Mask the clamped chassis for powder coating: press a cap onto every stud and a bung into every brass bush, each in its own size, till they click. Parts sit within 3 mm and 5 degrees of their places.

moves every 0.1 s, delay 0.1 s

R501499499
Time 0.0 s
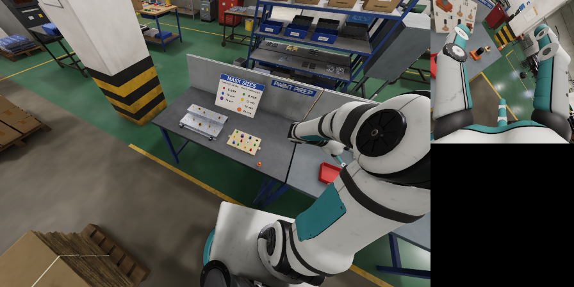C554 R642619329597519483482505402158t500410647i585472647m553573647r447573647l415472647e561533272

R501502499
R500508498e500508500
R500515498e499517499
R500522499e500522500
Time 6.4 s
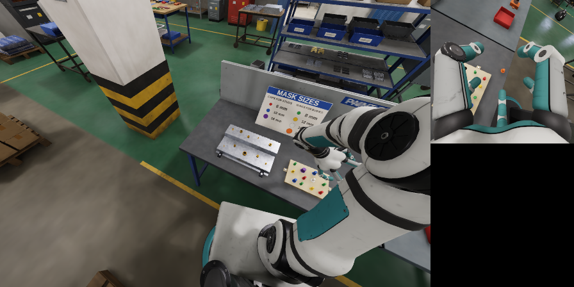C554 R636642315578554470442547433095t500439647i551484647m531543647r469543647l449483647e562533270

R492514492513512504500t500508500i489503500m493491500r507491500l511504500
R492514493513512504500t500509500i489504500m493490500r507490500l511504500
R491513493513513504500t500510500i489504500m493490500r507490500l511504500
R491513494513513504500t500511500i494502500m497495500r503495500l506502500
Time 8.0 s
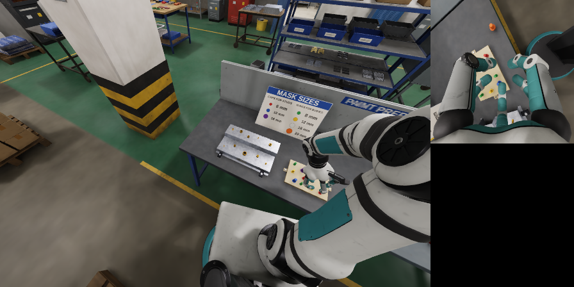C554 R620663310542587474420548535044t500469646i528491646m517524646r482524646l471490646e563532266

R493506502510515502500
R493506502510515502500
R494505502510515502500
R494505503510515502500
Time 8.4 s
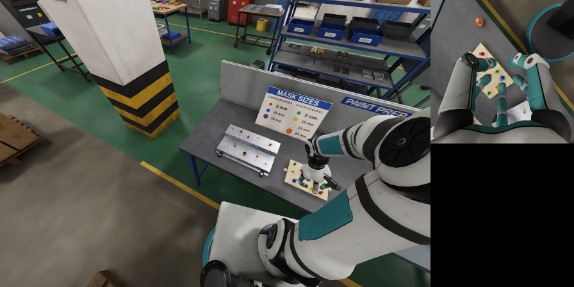C554 R616666311533592479429539558045t500469647i529490646m518525646r482525646l471490647e563532266

R494504503509516502500
R495504503509516502500
R496504504509516502500
R496503504509516502500
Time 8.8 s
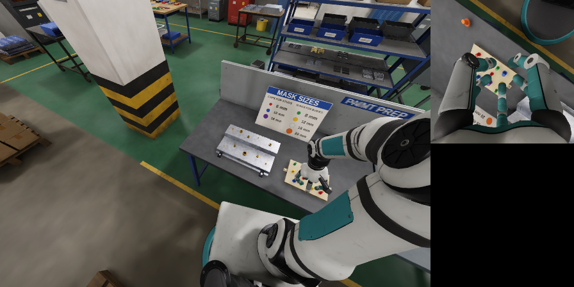C554 R613668313526595485444528578045t500469647i529490646m518525646r482525646l471490647e563532265

R496503504509516501500
R497502504508516501500
R497502505508516502500
R498502505508515502500
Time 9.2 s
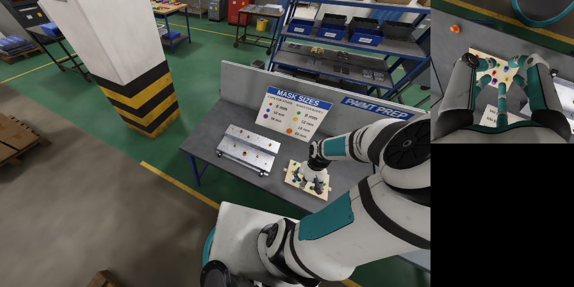C554 R612670315522597491465516592045t500469647i529490646m518525646r482525646l471490647e563532264

R498502505508516502500
R499501505508516502500
R499500505508516502500
R499500504508516502500
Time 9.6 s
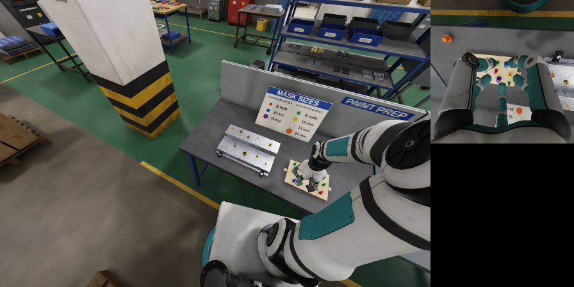C554 R611671318517598498488504599045t500469647i529490646m518525646r482525646l471490647e564532264

R500500505508517502500
R501500505508517502500
R502499505507516502500
R503499505507516502500
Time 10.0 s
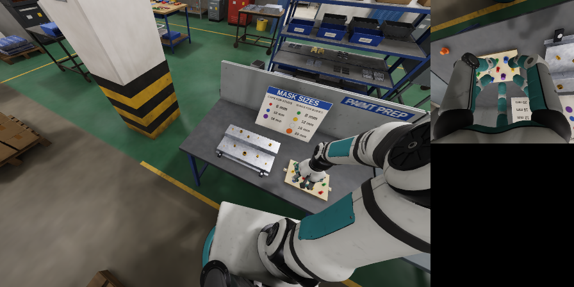C554 R610671321515599505513493599045t500469647i529490646m518525646r482525646l471490647e564532263

R503499505507517502500
R503499504507517502500
R504499504507516502500
R504498504507516502500
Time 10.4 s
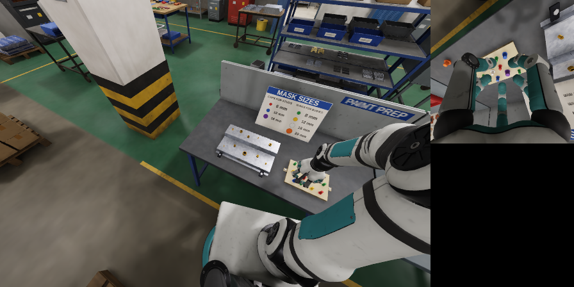C554 R612671323514598512538484591045t500469647i529490646m518525646r482525646l471490647e564532263

R505498504507517502500
R506498504507517502500
R507498502506517501500
R508499502505516501500
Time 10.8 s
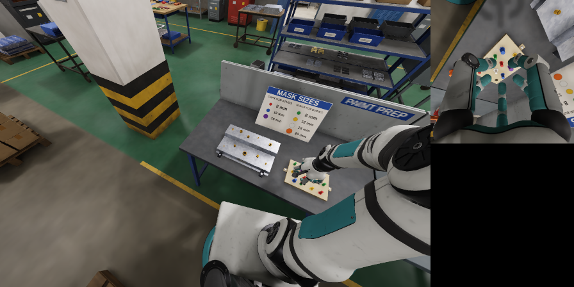C554 R614670326515597518560477577045t500469647i529490646m518525646r482525646l471490647e564532262

R511508505503513503500
R514519509499510505500
R514534512493506507500
R513543512490502508500
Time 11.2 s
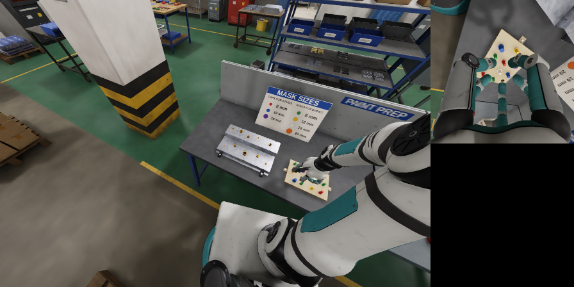C554 R619676329513598516574480564045t500469647i529490646m518525646r482525646l471490647e569533268

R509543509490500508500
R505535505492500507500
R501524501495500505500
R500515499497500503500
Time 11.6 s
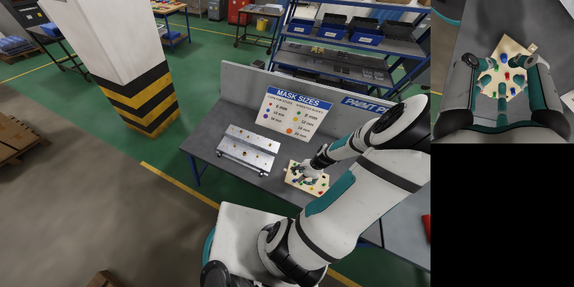C554 R621693332501600502576498565045t500469647i529490646m518525646r482525646l471490647e584544285

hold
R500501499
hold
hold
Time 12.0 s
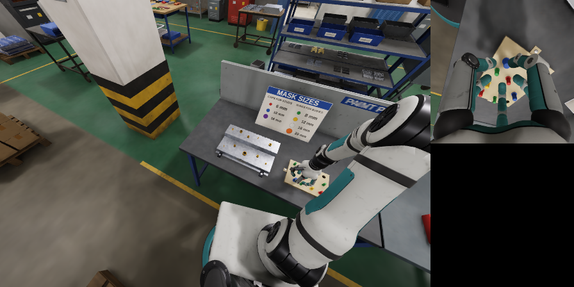C554 R621696332500600500576500565045t500469647i529490646m518525646r482525646l471490647e587547289

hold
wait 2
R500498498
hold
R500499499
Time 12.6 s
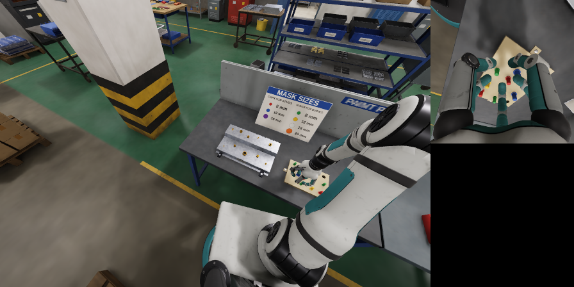C554 R621696331500600500576500565045t500469647i529490646m518525646r482525646l471490647e587547289

hold
R500498499t500502500i499500500m499499500r501499500l502501500
R502491500t500505500i496502500m498497500r503496500l505502500
R507483502501502499500
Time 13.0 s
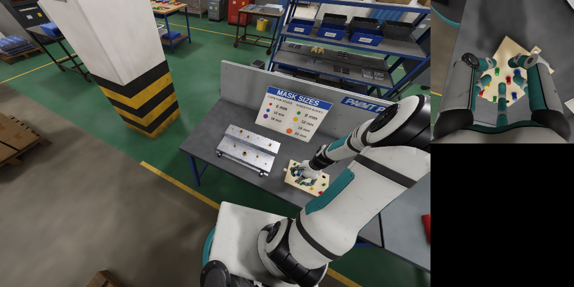C554 R621695331500600500576500565045t500470647i529490646m518525646r482525646l471491647e587547289

R519480506504507497500t500505500i496502500m497496500r503496500l505501500
R530482510506511495500t500501500i499500500m500499500r501499500l502500500
R536489513506514495500t500506497i491503496m495493496r506492496l510503495
R538495514506515496500t500501500i499500500m499499500r501499500l501500500
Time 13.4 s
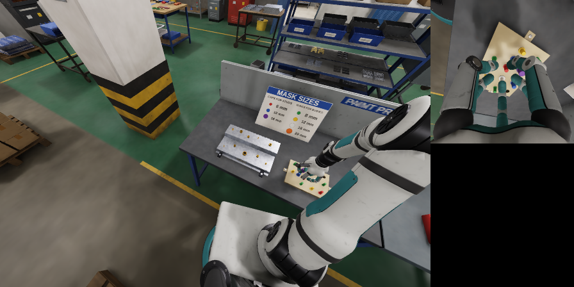C554 R629688335504600505581494558035t500475647i525492646m515521646r485520647l476492647e586545285

R538499514504516498500t500502499i497501499m498498499r502498499l503501499
R539503514501516501500t500506497i492502496m495493496r505493496l509503496
R537511514497515504500t500513494i483505491m489485491r510486491l518506490
R533518512495513506500t500510496i487504494m492489494r508489493l513505493
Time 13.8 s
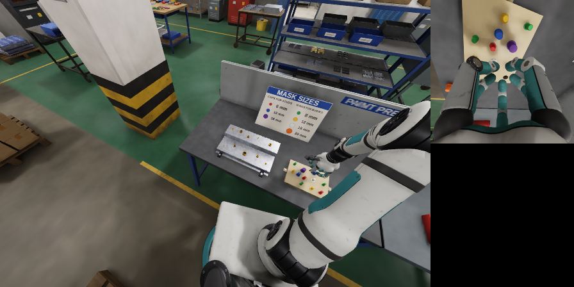C554 R646688341508599509592490537025t500479645i520494644m512517644r489516644l482494645e593550288

R524523509495509506500t500492504i508497505m505507505r494508505l489497505
R514525505497505504500
R506520501498503502500
R501513499i505499502
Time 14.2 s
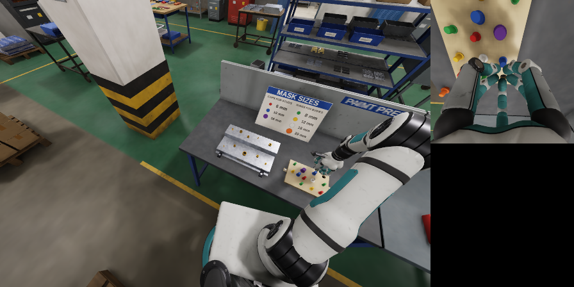C554 R656697345500600501597500524023t500479645i518494644m511515644r489515645l483494644e603563295

R499505500l498499501
R499501500
hold
hold
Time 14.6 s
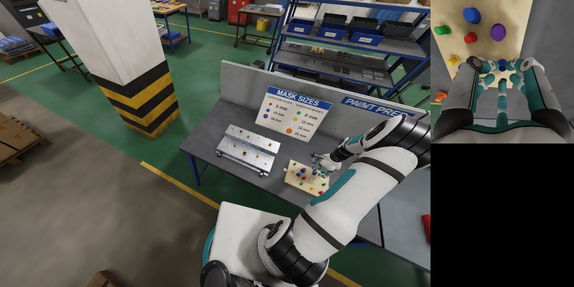C554 R657701346499600500597501522031t500476646i522493646m514519646r486519646l477493646e605566297

R499507499l501500500
R498514500t500504499i495502498m497496498r503496498l505502498
R498516500t500501500i499500500m500500501r500499500l501500500
R499512500t500504500i497501500m498497500r502497500l503501500
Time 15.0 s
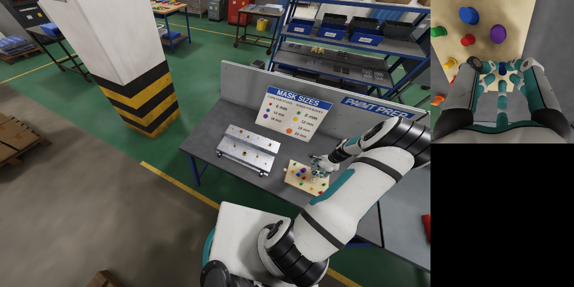C554 R656705346499600500597501522027t500478646i520493646m513517646r487517646l480493646e606568298

R499508499t500504501i498501501m498498501l503501501
R500504499i497501500m497496500r502497500
R500501500t500505500i496501500m497496500r503497500l505502500
Rt500505500i496501500m497496500r503497500l505502500
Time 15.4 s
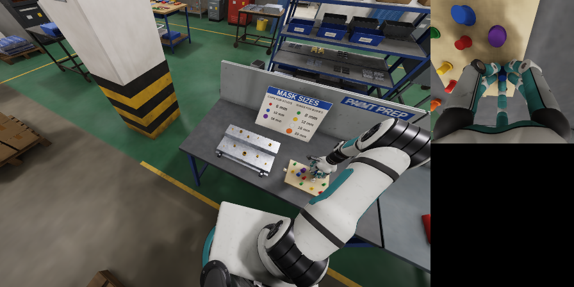C554 R657709346499600500597501522021t500482647i518494646m511515647r489515646l482494647e607570299

Rt500505500i496501500m497496500r503497500l505502500
Rt500505500i496501500m497496500r502496500l505502500
Rt500500499i496501500m500499499r499500500l501500499
R499498499t500500499i498501500m500500499r499500500
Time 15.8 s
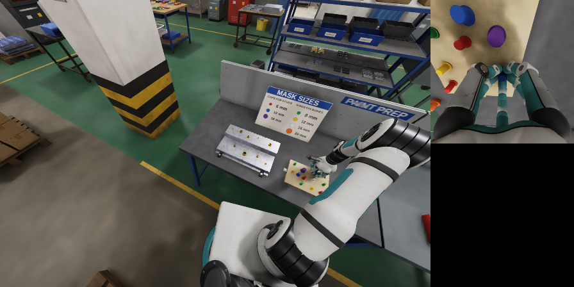C554 R657709346500600500597500522014t500486648i514495647m509512648r491513647l486496648e607570299

R499492499t500505497i496502497m496494496r503495497l507502496
R499484499501500499500t500508496i493502495m494491495r506492495l511503495
R498471500503500497500t500508497m494492496
R494461501505500495500l509503496
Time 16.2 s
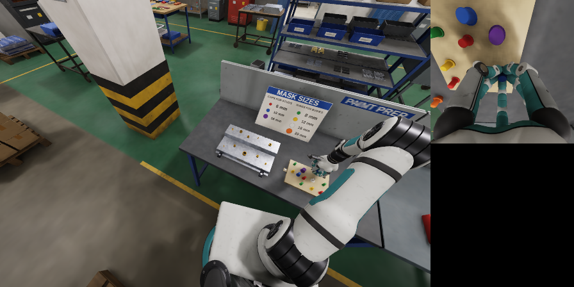C554 R656704346501600501597499522012t500487646i513495646m508511647r491512646l487496647e606568298

R488455505508500492500
R480455509511500489500t500506497
R472461515513499489500
R465469520512498491500
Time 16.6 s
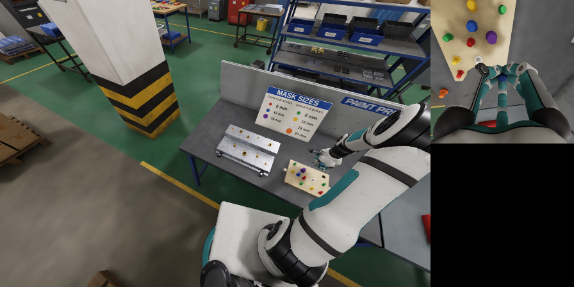C554 R651686350514598515596483521012t500487647i513495646m508511647r491512646l487496647e595553291

R460479524509498495500
R456487526507498498500
R455494527504498501500
R455498528503499503500
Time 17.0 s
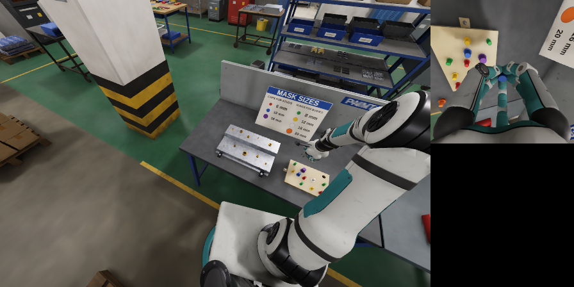C554 R633678361520594528594474521012t500487647i513495646m508511647r491512646l487496647e582544287

R455499528503500504500
R455499528502500504500i494503497m494493495
R455499528502500504500
R455500528503500505500
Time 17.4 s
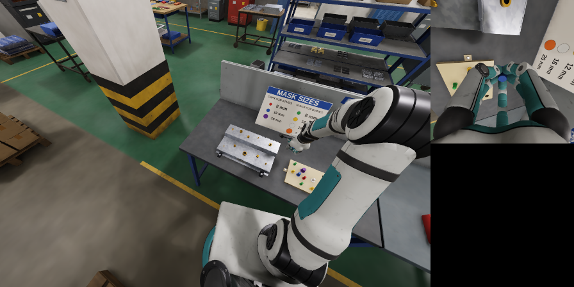C554 R614677373515594530595478521012t500487647i513496646m508511647r491512646l487496647e575544291

R455499527503501505500
R455498527502501504500
R455499528502501504500
R455500528502501505500
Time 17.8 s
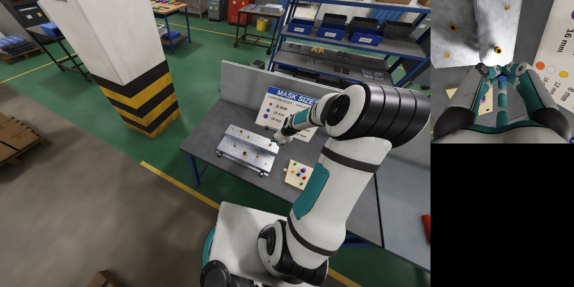C554 R594677386510594533597483519012t500487647i513496646m508512647r491512646l487496647e568545296

R456499528503501505500
R456498528503501504500
R455499528502501504500l510502495
R455499528501501504500
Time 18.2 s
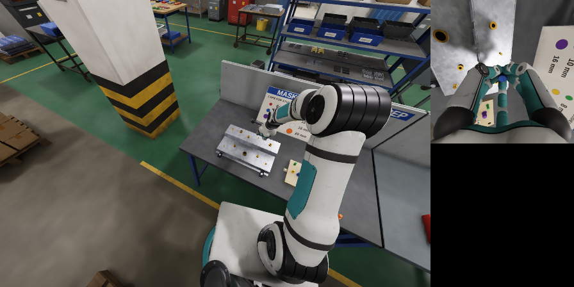C554 R574677398505593536598488516012t500487647i513496646m508512647r491512646l487496647e562548301

R456499528497500504500
R456498528493499504500
R458499527488499503500
R461500526485499502500
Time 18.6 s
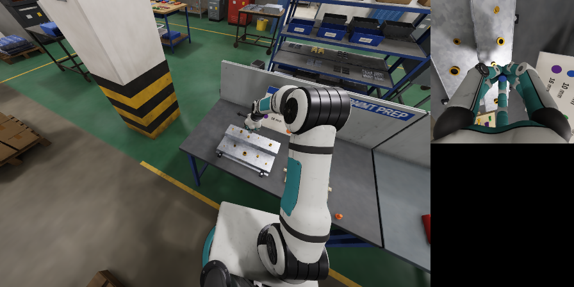C554 R554677410501596529598495517012t500487647i513496646m508512647r491512646l487496647e555554309

R465501524484498501500
R467502522485497500500
R470505519489497500500
R474508517493497500500
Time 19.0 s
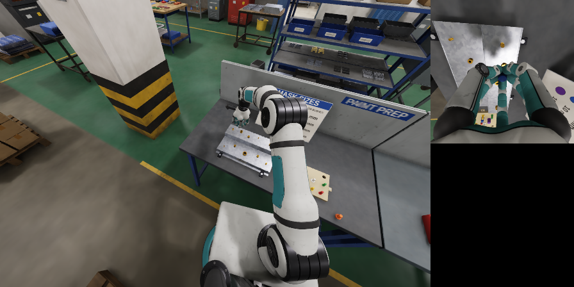C554 R538679420500600506598499520012t500487647i513496646m508512647r491512646l487496647e548571322

R483510511496498500500
R492510504
R498506500
R501502499
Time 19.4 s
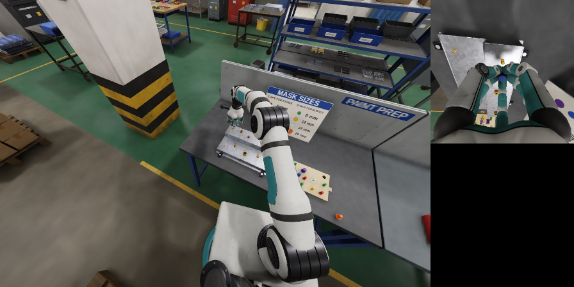C554 R532683424500600500597500523012t500487647i513496646m508512647r491512646l487496647e544584329

hold
R501499499
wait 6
R501498498
R502498498
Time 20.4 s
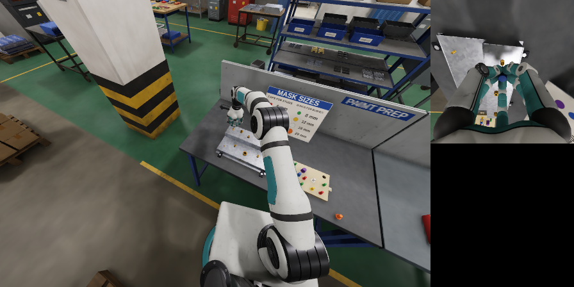C554 R532684424500600501597500523012t500487647i513496646m508512647r491512646l487496647e544584329

hold
hold
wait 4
R499505499499500500500
R498511500
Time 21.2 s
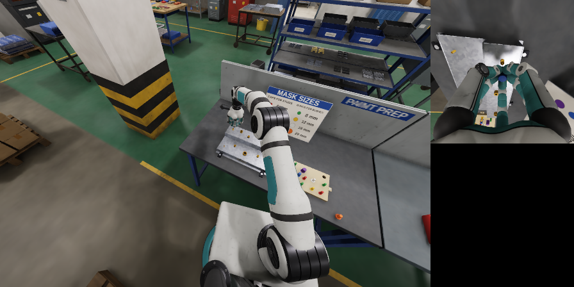C554 R532684424500600501597500523012t500487647i513496646m508512647r491512646l487496647e544584329

R499513500i495503497m493494496r506493496
R500511499
R501507498
R501505498
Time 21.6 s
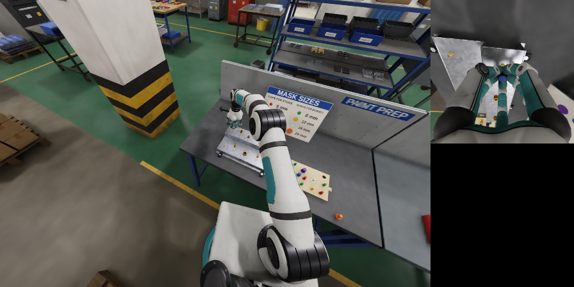C554 R531689424500600499597500523012t500487647i513496646m508512647r491513647l487496647e544588330

R501504499
R501503499
hold
Rm494493495l510503494
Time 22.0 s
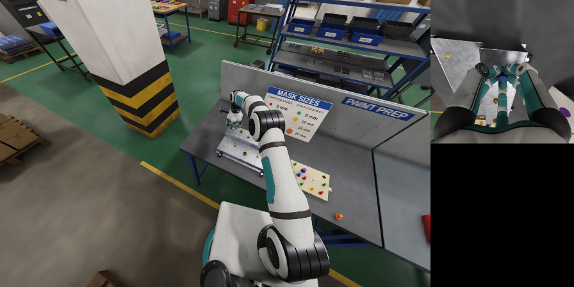C554 R532691424500600499597500523012t500487647i513496646m508512647r492513647l487496647e543589331

hold
hold
R501503499t499507496i493503496m492491494r507491494l511504494
R501507498t499510495i489504494m490488492r509489492l514505492
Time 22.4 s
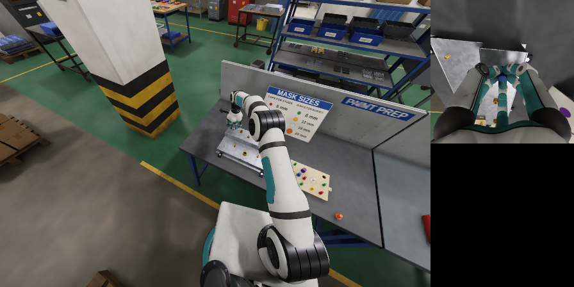C554 R532691424500600500597500523012t500487647i513496646m508512647r492513647l487496647e543589331

R501509498i489505493m490488491r509488491l515505491
R500508499
R500507499t499510494
R501508498
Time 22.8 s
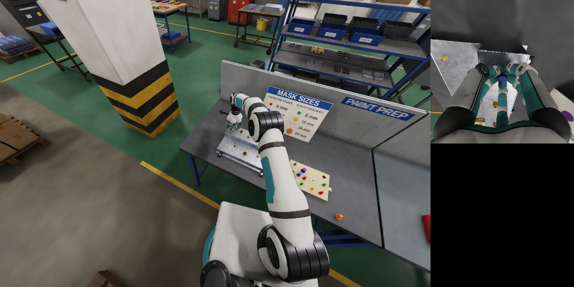C554 R531695425500600500597500523011t500488647i513496646m508512647r492512646l487497647e543591332

R501508498
hold
hold
R501503498
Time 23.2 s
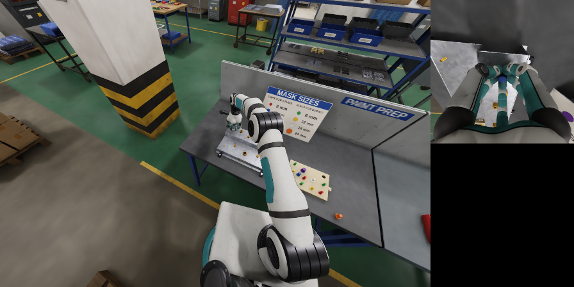C554 R531695425500600500597500523011t500488646i512496645m507511646r492512646l487497647e543592332

R501500498
R501498498
R501496498
R501495498
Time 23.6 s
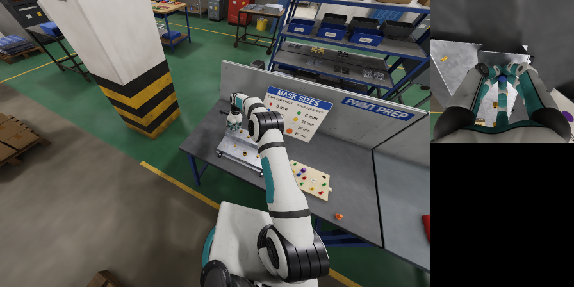C554 R532695424500600499597500523011t500488646i513496645m508512647r492512646l487497647e543591331

hold
hold
R500497498t500505498i495503497m495494496r505494496l508502496
Rt500501500i499500500m499500500r500499500l501500500
R501496499t500499500i501500500m500501500r499500500l499500500
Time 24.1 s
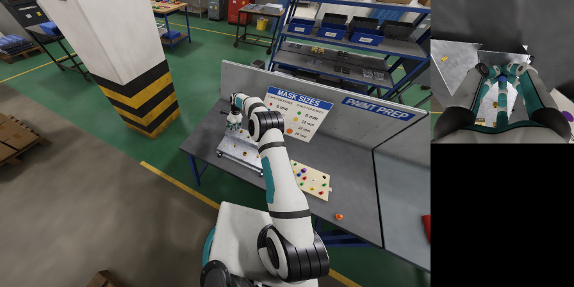C554 R532695424500600500597500523012t500487647i513496646m508512647r492513646l487497647e543590331

R501495499r500500499
R501488498t500499499i501500499m500500499r500500499l500500499
R502479497501500500500t500499499m501500499r500501499l499500499
R511473489504501500500t500495499i504498499m503503499r497504499l495498499
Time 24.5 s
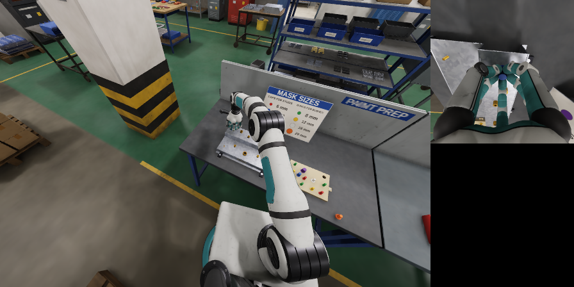C554 R532691424500600500597500523016t500485647i515496646m509514647r491514646l485496647e544587330

R520473480507502501500t500498500i502499501m501500500r499501501l498499500
R526478475510502501500t500496500i505498501m502502500r497503501l496498500
R528487472513501501500t500496500i505498501m502503500r497503501l496498500
R530494470514501500500t500496500i503499500r498502500
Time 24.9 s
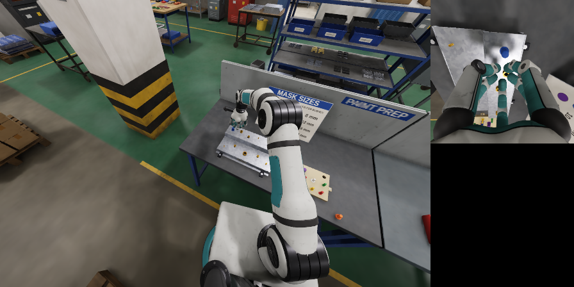C554 R539682418499600510598499521021t500482646i518494646m511515647r489516647l482495647e547571322

R533496467515501499500
R537498464514500498500m501501500
R539499462510499498500
R540499462505499497500
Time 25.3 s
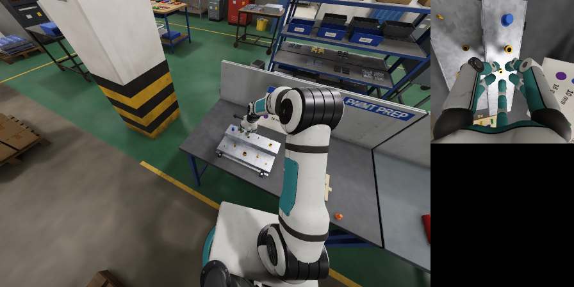C554 R553680406500595531598494519027t500478646i520493646m512518646r487518647l479494646e554554309

R540499463501499496500
R539500463498499496500
R540500463497498496500
R540499463498498496500
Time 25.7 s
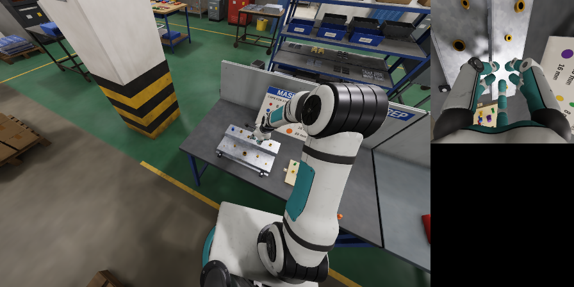C554 R570680390504594535597488520028t500478646i520493646m513518646r487518647l479494647e560546300

R540499463498498496500
R540499463497498496500
R540499463497498496500
R540499463497499496500
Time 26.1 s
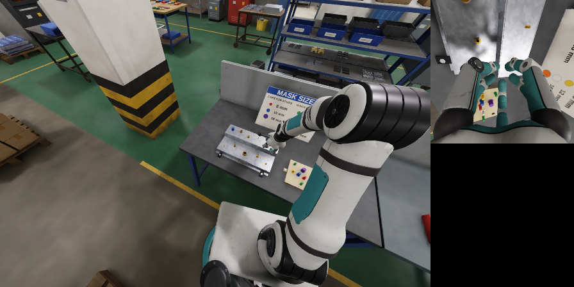C554 R587680375508594532596484524028t500478646i520493646m513518646r487518647l479494647e565542292

R540500463497499496500
R540500463497499496500
R540499463497500496500
R540499463497501496500
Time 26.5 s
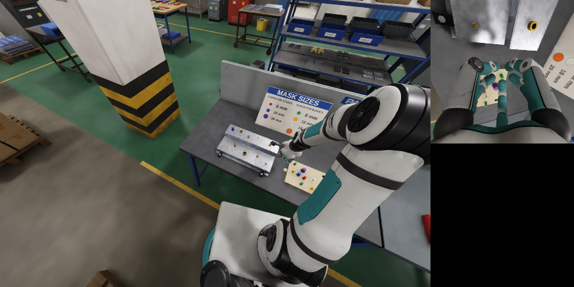C554 R605680359513595529594479527028t500478646i520493646m513518646r487518647l479494647e571540285

R540499463497501497500
R540499464497502497500
R540499464498503497500
R540500463497504498500
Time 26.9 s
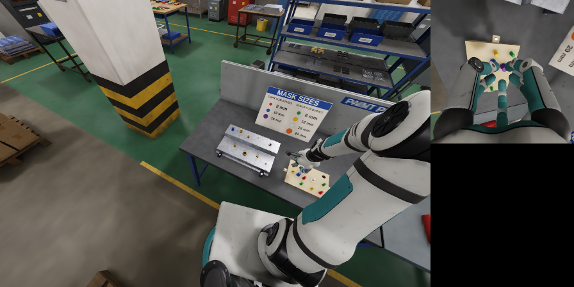C554 R622680344517595525593476526028t500478646i520493646m513518646r487518647l479494647e576539279

R540501463495504500500
R540504464493505503500
R539509465490506507500
R537517468489506510500
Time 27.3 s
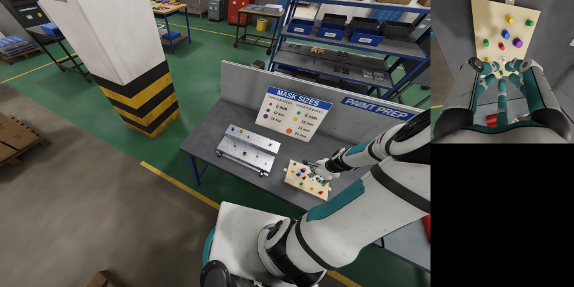C554 R639681329518597518595479522028t500478646i520493646m513518646r487518647l479494647e583539276

R532526473490505511500
R523532480492504510500
R513533488494502506500
R506528494497501503500
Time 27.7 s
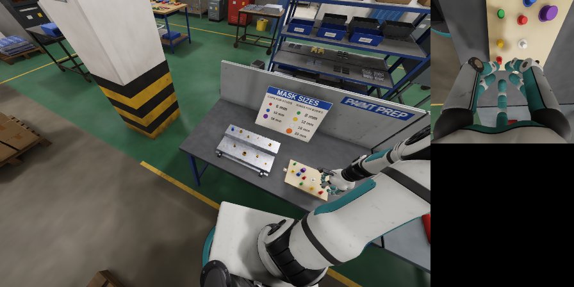C554 R652692317503600503598497517028t500478646i520493646m513518646r487518647l479494647e598549279

R501519498
R500510499
hold
hold
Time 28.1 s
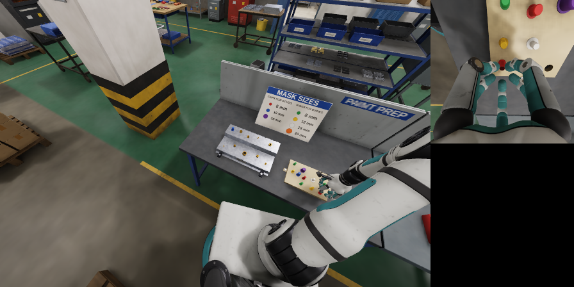C554 R654701315500600500599500516028t500478646i520493646m513518646r487518647l479494647e605555283

hold
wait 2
R498499500
R497500500
hold
